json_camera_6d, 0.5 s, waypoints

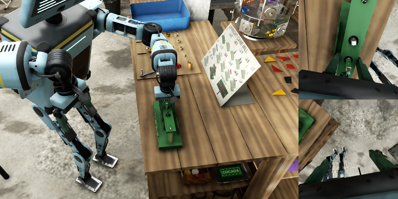R -240 54 839, 4 70 71, -47 64 -61, 110. L 84 37 1197, 4 70 71, -100 8 -3, 44. Base. Camera 1012, -4 -71 -71
{"right": {"position": [-0.240, 0.054, 0.839], "rotation": [0.884, 0.307, -0.353, -0.466, 0.640, -0.611], "gripper": 0.110}, "left": {"position": [0.084, 0.037, 1.197], "rotation": [0.083, 0.705, -0.704, -0.996, 0.085, -0.033], "gripper": 0.044}, "base": [0.000, 0.000, 0.000]}

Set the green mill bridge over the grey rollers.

{"right": {"position": [-0.241, 0.053, 0.839], "rotation": [0.884, 0.306, -0.354, -0.466, 0.640, -0.611], "gripper": 0.110}, "left": {"position": [0.083, 0.042, 1.201], "rotation": [0.083, 0.705, -0.704, -0.996, 0.085, -0.032], "gripper": 0.034}, "base": [0.000, 0.000, 0.000]}
